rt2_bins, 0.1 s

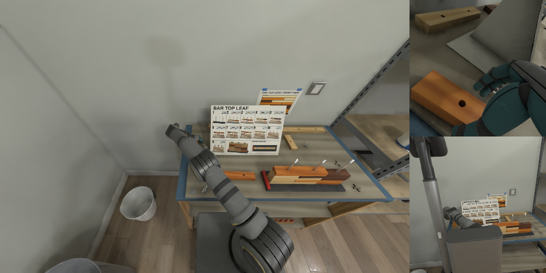R 595 223 45, 31 3 -95, 10 -100 0, 54, tips 13 6 105, 17 73 105, 4 72 105. Base. Head 0 47. Camera 20 160 713, 68 0 -73, 0 -100 0

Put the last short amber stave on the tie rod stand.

0 128 128 126 128 128 128 86 128 128 128 128 128 128 128 128 128 128 128 128 128 128
